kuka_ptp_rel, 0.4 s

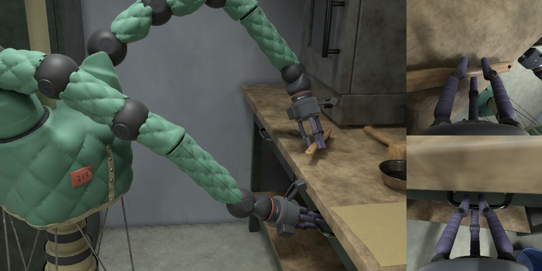R joints -23 103 17 26 128 25 -6, 669 358 700, 53 76 -37, 83 -39 40, 19. L joints 47 37 12 78 37 31 139, 554 555 834, 52 -20 -83, 51 -71 49, 30. Torso joints 216. Camera 1117 -668 1344, -60 72 -34, 77 64 0

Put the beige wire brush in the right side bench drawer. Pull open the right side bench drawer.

R: PTP_REL {A1 1.89, A2 -15.44, A3 18.12, A4 6.11, A5 9.17, A6 6.79, A7 -12.29}
R: GRIP(0.0)
L: PTP_REL {A1 -1.43, A2 -4.63, A3 -0.91, A4 3.24, A5 -2.75, A6 1.13, A7 4.19}
L: GRIP(0.0)
